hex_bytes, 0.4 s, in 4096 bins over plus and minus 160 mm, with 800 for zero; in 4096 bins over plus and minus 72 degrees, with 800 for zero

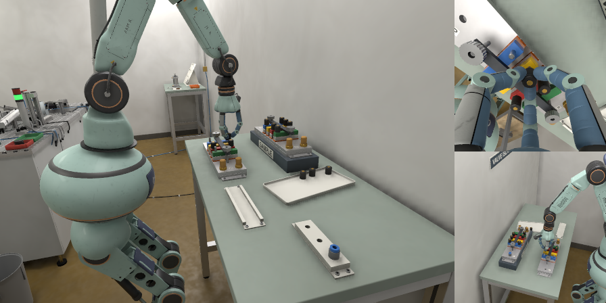R -7 296 973, 1 100 2, 54 2 -84, 14, tips 0 -14 146, 12 7 146, -15 8 146. Base. Camera 390, -2 35 94, 100 4 0

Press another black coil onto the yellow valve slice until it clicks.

7F97FE87F800800800FFF800800800800800800800800800800800800
